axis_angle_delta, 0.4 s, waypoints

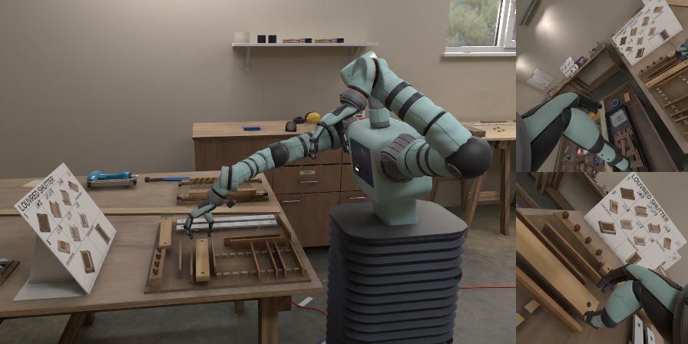R 659 63 865, 0 -1 -100, 100 0 0, 43, tips 13 12 104, 20 67 105, 5 67 105. L 342 375 1200, 0 0 -100, -94 -34 1, 81, tips 13 10 103, 18 -89 104, 3 -90 105. Base. Camera 643 1359 1441, -12 -95 -28, -99 13 0

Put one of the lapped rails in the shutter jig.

right position: 0.3 -0.3 -2.5; gripper: 4.3; thumb: 0.0 0.0 0.0; index: 0.0 0.0 0.0; middle: 0.0 0.0 0.0
left position: 0.0 0.0 0.0; rotation: 0.88 0.47 -0.05 0.1
base: 0.0 0.0 0.0
